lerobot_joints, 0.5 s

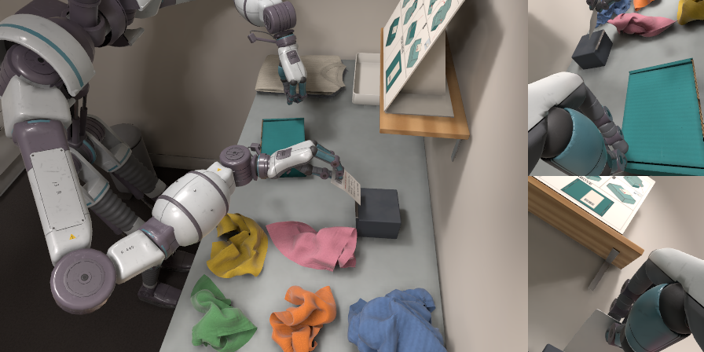R joints 67 51 -70 121 -37 -61 92, 748 -131 984, 82 6 -57, 57 5 82, 0, tips 22 52 152, 29 69 154, 6 69 154. L joints 81 69 -65 125 76 -60 4, 578 225 958, -6 7 -100, -64 76 9, 0, tips 21 -49 152, 30 -64 154, 6 -63 154. Torso joints 473. Base. Camera 774 -872 1728, -19 68 -71, 98 21 -7
{"right_j1.pos": 66.5, "right_j2.pos": 50.7, "right_j3.pos": -70.2, "right_j4.pos": 121.4, "right_j5.pos": -36.7, "right_j6.pos": -61.4, "right_j7.pos": 92.0, "right_grip.pos": 0, "right_thumb_x.pos": 21.5, "right_thumb_y.pos": 52.2, "right_thumb_z.pos": 152.2, "right_index_x.pos": 29.3, "right_index_y.pos": 68.6, "right_index_z.pos": 154.0, "right_middle_x.pos": 5.9, "right_middle_y.pos": 68.8, "right_middle_z.pos": 153.9, "left_j1.pos": 81.3, "left_j2.pos": 68.8, "left_j3.pos": -64.8, "left_j4.pos": 125.1, "left_j5.pos": 75.7, "left_j6.pos": -60.2, "left_j7.pos": 4.0, "left_grip.pos": 0, "left_thumb_x.pos": 20.8, "left_thumb_y.pos": -49.4, "left_thumb_z.pos": 152.4, "left_index_x.pos": 29.7, "left_index_y.pos": -64.3, "left_index_z.pos": 154.4, "left_middle_x.pos": 5.5, "left_middle_y.pos": -63.3, "left_middle_z.pos": 154.0, "t1.pos": 473.2, "forward.pos": 0.0, "left.pos": 0.0, "turn_left.pos": 0.0}

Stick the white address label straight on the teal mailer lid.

{"right_j1.pos": 64.4, "right_j2.pos": 44.1, "right_j3.pos": -73.5, "right_j4.pos": 126.9, "right_j5.pos": -40.0, "right_j6.pos": -71.0, "right_j7.pos": 86.2, "right_grip.pos": 0, "right_thumb_x.pos": 21.9, "right_thumb_y.pos": 60.2, "right_thumb_z.pos": 149.4, "right_index_x.pos": 29.8, "right_index_y.pos": 63.2, "right_index_z.pos": 152.2, "right_middle_x.pos": 6.4, "right_middle_y.pos": 65.6, "right_middle_z.pos": 152.6, "left_j1.pos": 81.4, "left_j2.pos": 68.0, "left_j3.pos": -64.9, "left_j4.pos": 124.6, "left_j5.pos": 75.2, "left_j6.pos": -60.4, "left_j7.pos": 4.3, "left_grip.pos": 0, "left_thumb_x.pos": 21.7, "left_thumb_y.pos": -51.2, "left_thumb_z.pos": 152.3, "left_index_x.pos": 29.2, "left_index_y.pos": -62.2, "left_index_z.pos": 153.7, "left_middle_x.pos": 5.9, "left_middle_y.pos": -63.2, "left_middle_z.pos": 154.3, "t1.pos": 472.6, "forward.pos": -0.1, "left.pos": 0.0, "turn_left.pos": 0.0}
